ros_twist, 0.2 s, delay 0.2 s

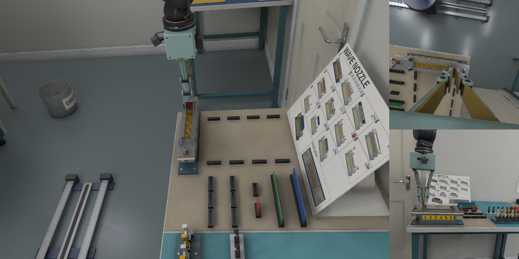R 756 530 132, 0 0 -100, 0 100 0, 9. Camera 868 -335 766, -9 73 -67, 100 4 -9

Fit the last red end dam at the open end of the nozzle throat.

twist: {linear: {x: 0.054, y: -0.103, z: 0.051}, angular: {x: 0.00, y: 0.00, z: 0.26}}
gripper: {position: 0.016}
